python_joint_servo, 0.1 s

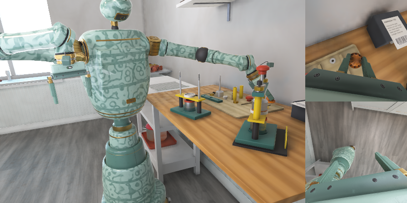R joints 135 81 -119 134 -116 113 -165, 327 -335 1080, 1 0 -100, 0 -100 0, 110. L joints 73 52 -72 64 70 -69 -110, 648 509 950, 50 29 -82, 52 -85 1, 34. Torso joints 353. Base. Camera 1057 -507 1241, -78 56 -28, 60 80 -7
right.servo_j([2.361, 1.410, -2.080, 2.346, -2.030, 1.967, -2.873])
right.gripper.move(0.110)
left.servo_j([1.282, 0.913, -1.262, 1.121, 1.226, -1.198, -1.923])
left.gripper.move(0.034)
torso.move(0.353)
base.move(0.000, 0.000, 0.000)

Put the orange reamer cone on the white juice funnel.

left.servo_j([1.314, 0.962, -1.287, 1.378, 1.235, -1.459, -1.547])
left.gripper.move(0.029)
